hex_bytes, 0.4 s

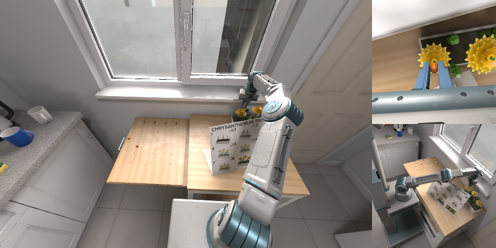R 398 568 729, 4 99 15, 98 -1 -21, 14. Base. Head 3 46. Camera 769, 0 72 70, 100 0 0

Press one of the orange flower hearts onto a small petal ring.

7FE8058468067F3803FFF800800800800800
